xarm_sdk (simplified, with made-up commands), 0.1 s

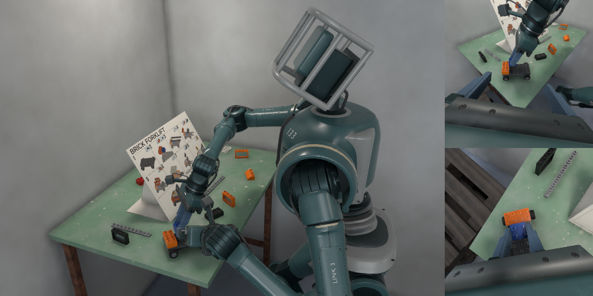R 452 87 90, 35 27 -90, 61 -79 0, 31. L 336 206 172, 51 -70 -49, -85 -48 -20, 110. Base. Camera 40 964 802, 26 -87 -43, -96 -28 -3
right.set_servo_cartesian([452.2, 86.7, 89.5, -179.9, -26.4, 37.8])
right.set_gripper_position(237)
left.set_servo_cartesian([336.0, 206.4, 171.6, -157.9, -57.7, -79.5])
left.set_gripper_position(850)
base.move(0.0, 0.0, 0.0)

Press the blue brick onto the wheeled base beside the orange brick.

right.set_servo_cartesian([451.7, 87.4, 83.2, -179.7, -26.5, 38.2])
right.set_gripper_position(1)
left.set_servo_cartesian([336.1, 206.5, 171.5, -157.9, -57.8, -79.5])
base.move(0.1, -0.2, 0.0)
